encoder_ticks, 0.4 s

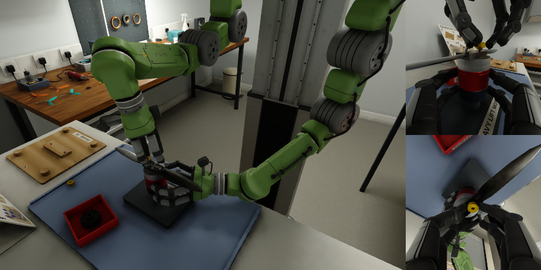R joints -1 -21 87 38 130 145 -102, 457 -161 162, -15 13 -98, -68 -73 0, 22, tips 18 -19 146, 18 19 146, -18 19 147, -18 -19 146. L joints -27 2 -12 79 130 -44 -23, 466 -146 85, 51 -86 0, -86 -51 0, 49, tips 18 32 146, 18 -33 146, -18 -34 146, -18 33 146. Torso joints 832. Base. Camera 784 212 549, -69 -46 -56, -56 83 0
2041,1804,3038,2476,3530,3700,891,22,18,-19,146,18,19,146,-18,19,147,-18,-19,146,1746,2071,1915,2947,3530,1547,1782,49,18,32,146,18,-33,146,-18,-34,146,-18,33,146,832,0,0,2048

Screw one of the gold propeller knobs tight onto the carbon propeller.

2043,1808,3036,2475,3532,3702,898,18,18,-16,146,18,16,146,-18,15,147,-18,-16,146,1746,2071,1915,2947,3530,1546,1782,34,18,-1,133,18,14,124,-18,14,124,-18,-14,125,832,0,0,2048
